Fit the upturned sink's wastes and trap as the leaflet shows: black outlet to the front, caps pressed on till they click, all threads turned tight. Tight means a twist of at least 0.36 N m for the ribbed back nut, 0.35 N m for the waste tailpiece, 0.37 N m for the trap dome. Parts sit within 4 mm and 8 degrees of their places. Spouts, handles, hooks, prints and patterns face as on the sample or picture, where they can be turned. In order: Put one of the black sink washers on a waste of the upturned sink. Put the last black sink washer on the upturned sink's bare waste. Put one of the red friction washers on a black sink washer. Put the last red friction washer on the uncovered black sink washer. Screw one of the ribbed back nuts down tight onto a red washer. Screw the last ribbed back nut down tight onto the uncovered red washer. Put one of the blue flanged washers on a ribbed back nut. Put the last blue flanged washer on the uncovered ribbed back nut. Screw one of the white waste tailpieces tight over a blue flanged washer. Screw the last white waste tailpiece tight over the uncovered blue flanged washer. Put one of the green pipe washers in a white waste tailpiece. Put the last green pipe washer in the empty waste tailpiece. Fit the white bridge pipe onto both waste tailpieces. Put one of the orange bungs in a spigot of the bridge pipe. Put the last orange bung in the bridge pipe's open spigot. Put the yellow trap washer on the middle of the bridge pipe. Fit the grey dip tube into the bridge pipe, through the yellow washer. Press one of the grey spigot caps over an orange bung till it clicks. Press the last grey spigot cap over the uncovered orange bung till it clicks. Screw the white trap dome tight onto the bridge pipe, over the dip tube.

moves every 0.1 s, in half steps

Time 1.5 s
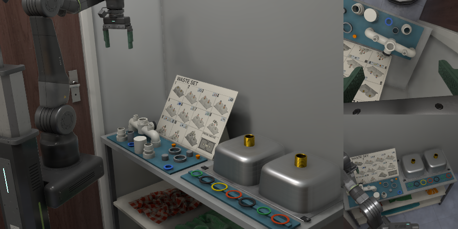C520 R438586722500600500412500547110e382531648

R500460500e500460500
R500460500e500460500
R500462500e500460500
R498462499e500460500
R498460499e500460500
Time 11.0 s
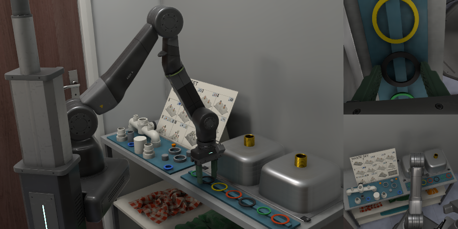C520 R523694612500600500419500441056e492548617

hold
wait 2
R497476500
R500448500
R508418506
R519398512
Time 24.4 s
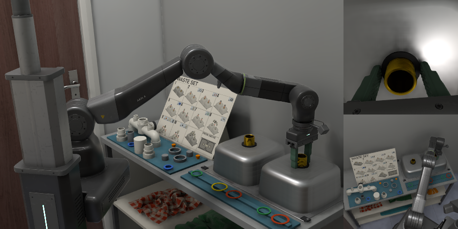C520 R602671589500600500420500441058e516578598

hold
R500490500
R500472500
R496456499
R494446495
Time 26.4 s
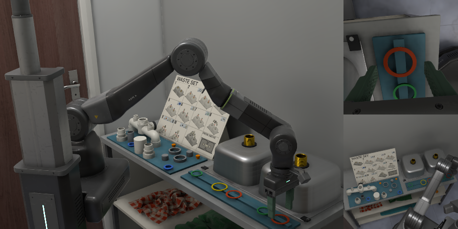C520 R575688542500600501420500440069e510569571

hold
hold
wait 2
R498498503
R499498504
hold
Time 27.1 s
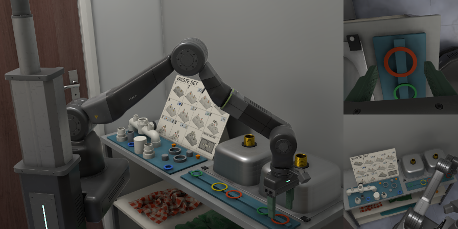C520 R575688543500600500420500440069e510569571

hold
hold
R499514502
R499528502
R500532500
R500528500
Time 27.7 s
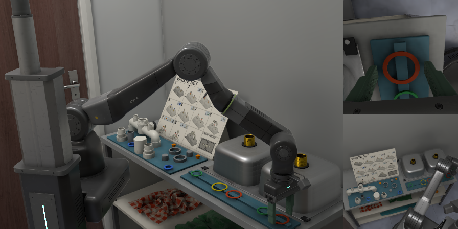C520 R575693543500600500420500440069e512572571

R497516500
hold
hold
R499500502500500500485
hold
hold
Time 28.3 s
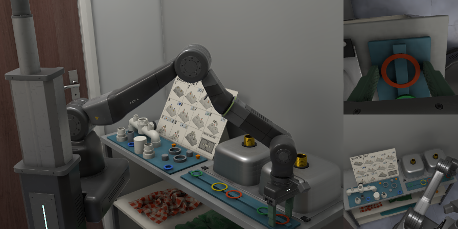C520 R575695543500600500420500440056e512574571

hold
hold
hold
R499496502
R499492502
R497484500
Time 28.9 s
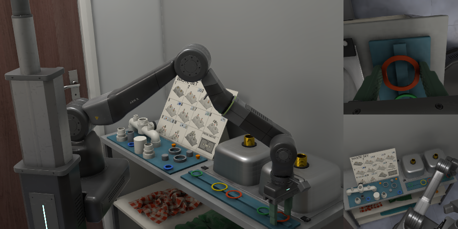C520 R575694543500600500420500440054e512573571

R497476500
R499474502
R499482502
hold
hold
hold
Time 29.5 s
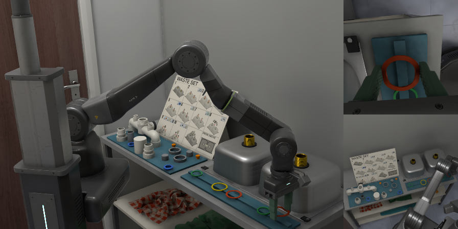C520 R575690543500600500420500440054e511570571

hold
R500476503
R504450508
R510424523
R519410540
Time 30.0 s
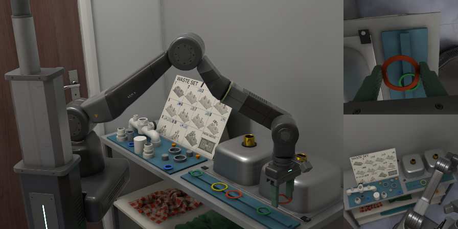C520 R577677546500600500420500440054e508565573

R533408559
R540416572
R546430584
R550444592
R555464599
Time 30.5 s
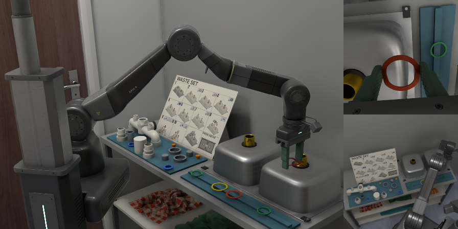C520 R590658568500600500420500440054e506561585

R555482601
R553500595
R546514581
R528524555
R512528527
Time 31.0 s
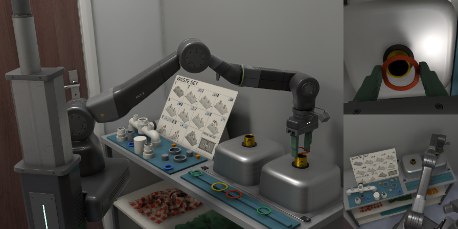C520 R602661589500600500420500440054e513573597

R504516508
hold
hold
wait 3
R497498498
hold
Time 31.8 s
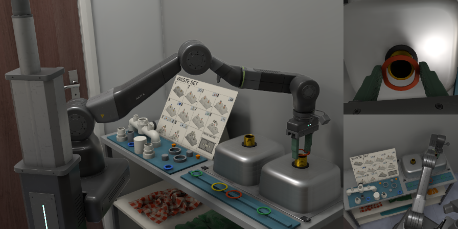C520 R602662589500600500420500440054e514575598

hold
hold
R497506500
R497510500
R497508500
R497500500500500500512
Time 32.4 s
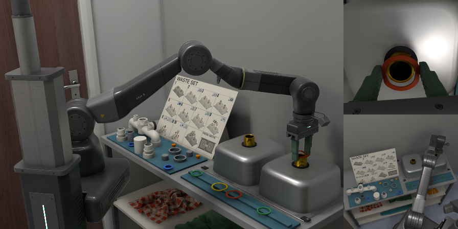C520 R602664589500600500420500440054e514575598

R497498500
hold
hold
hold
hold
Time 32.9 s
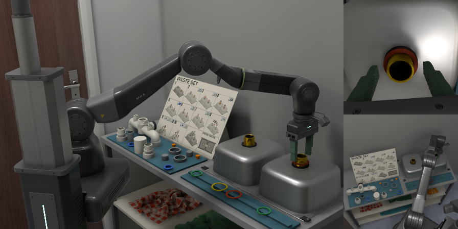C520 R602664589500600500420500440066e514575598

hold
hold
R491478498
R481460498
R448464495
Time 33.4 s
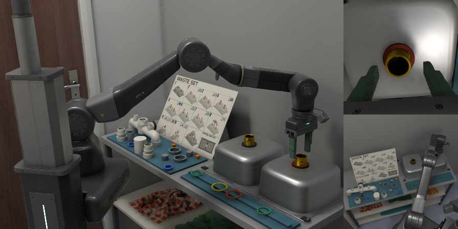C520 R600660589500600500420500440066e512571597

R413484491500500500503
R387500488
R379514487
R376526487
R377536488
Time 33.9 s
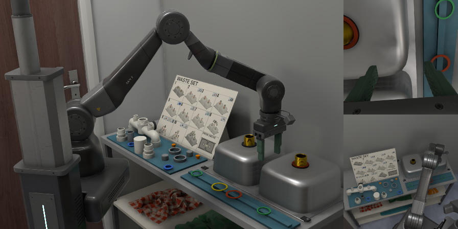C520 R571661586501600501420501440069e496548596

R385550489
R395564489499500502500
R418582492
R441590494
R466578499
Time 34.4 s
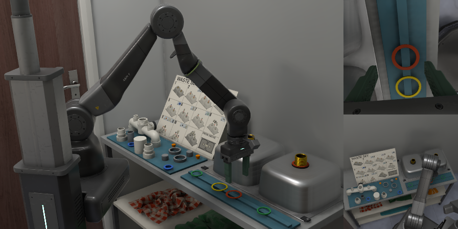C520 R546681583500600500420500440069e495546595

R486554499
R494526501
R497506500
hold
hold
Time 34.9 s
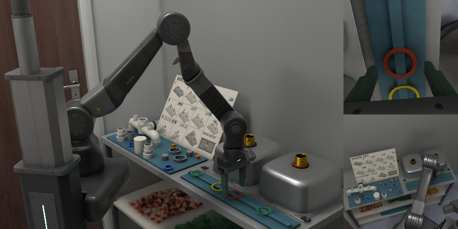C520 R544689583500600500420500440069e498550596

R498512499
R498524499
R499528502
R499522502
R499514502
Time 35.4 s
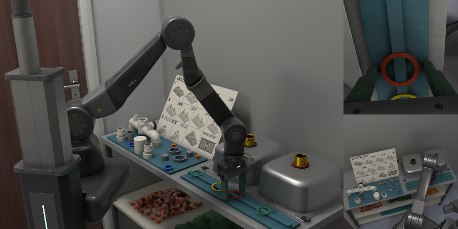C520 R544695583500600500420500440069e502554596

hold
hold
R498498499500500500485
hold
hold
hold
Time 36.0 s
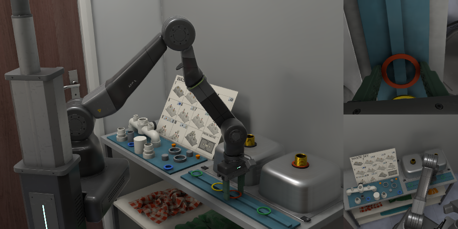C520 R544695583500600500420500440054e502555596

hold
hold
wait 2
R499498502
R499492502
R497484500
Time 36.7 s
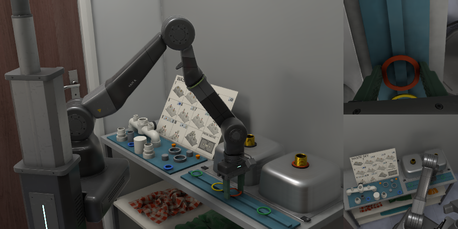C520 R544694583500600500420500440054e502554596

R498478499
R498476499
R497482500
hold
hold
hold
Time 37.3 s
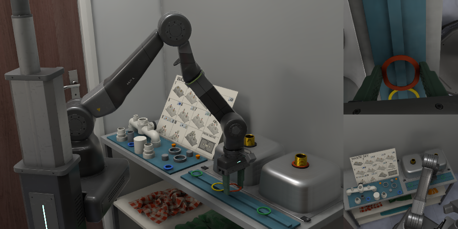C520 R544690583500600500420500440054e499551596

hold
R500474503
R503446510
R509422527
R516408548
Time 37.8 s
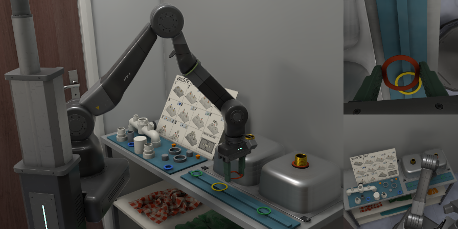C520 R546677588500600500420500440054e493545597

R527412572
R537426590
R540444602
R540456608
R542466612
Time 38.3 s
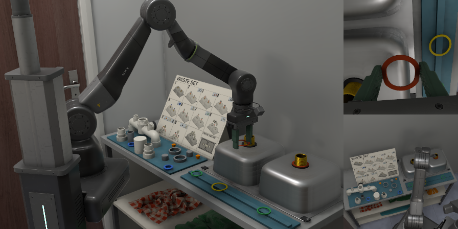C520 R557660614500600500420499440054e486540609

R544476613
R540490605
R534502590
R521520557
R509530525501500498500
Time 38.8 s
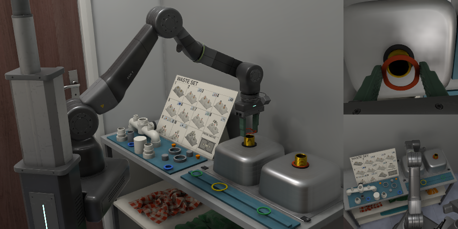C520 R566661637499600499420499440054e491549622

R502520504
hold
hold
hold
R497504500
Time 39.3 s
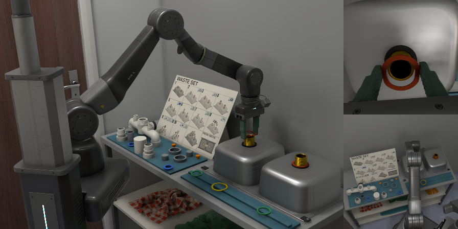C520 R566663638500600500420500440054e492550622

R497510500
R496508499
R496500499500500500512
hold
R498498499
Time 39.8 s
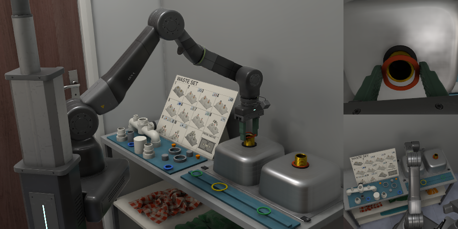C520 R566664638500600500420500440054e492551623

hold
hold
hold
hold
hold
R497474500
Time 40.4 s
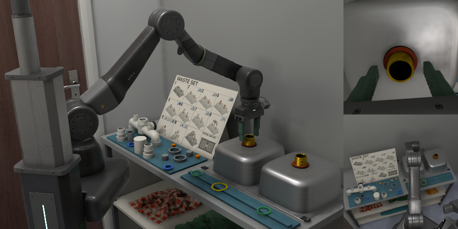C520 R566664638500600500420500440066e492551623

R492450504
R471440515500502500500
R449448529
R424474545500502500500
R406506556500502500500
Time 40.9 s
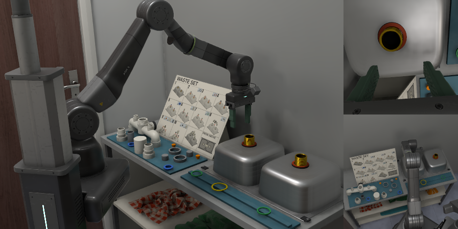C520 R555653644500600500419500441066e482542624

R402528561500502500500
R402540561500502500500
R403550559500502500500
R405554557500504500500
R406556556
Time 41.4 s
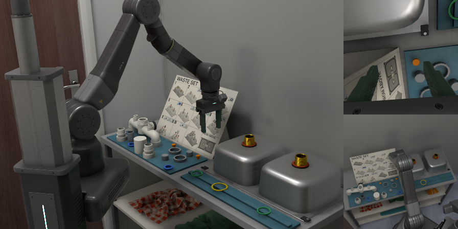C520 R529664661500600499418500443066e471539634

R406556556502502501500
R406558556502502501500
R409556556
R410554554500502500500
R416550549500504500500
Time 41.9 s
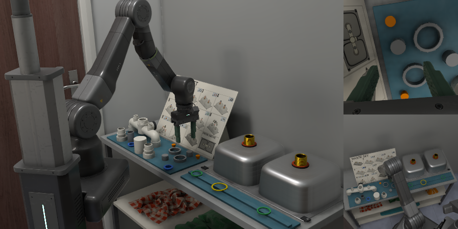C520 R503681677500600499417500445066e462544650

R436538536
R457524522
R479510511
R492502504
hold
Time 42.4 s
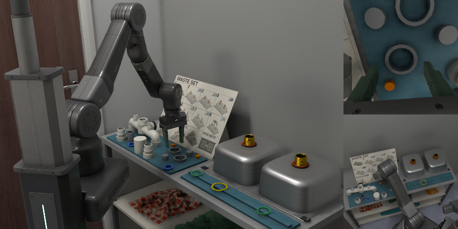C520 R493687683500600499416500446066e458547657

hold
R502506494
R501514488
R500520490
R498524496
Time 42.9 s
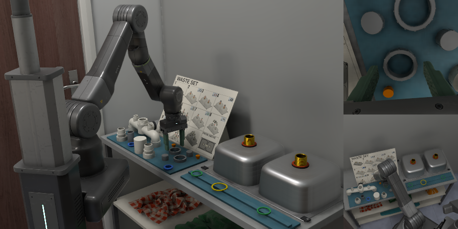C520 R493691682500600499416500446066e459549658

R498524499
R500520500
R498512499
R498504499501500498477
hold
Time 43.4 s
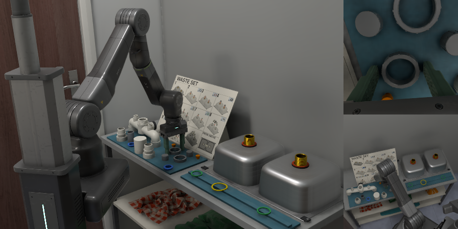C520 R493695682500600500416500446066e461552660

hold
hold
hold
hold
R498494499
R502474497500496500500
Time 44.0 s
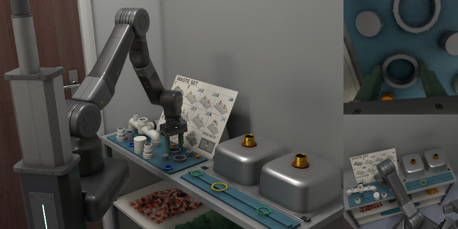C520 R494694682500600500416500445053e460552660

R509450492500490500500
R530430478500478500500
R555418465500468500500
R574418454500462500500
R581424449500458500500
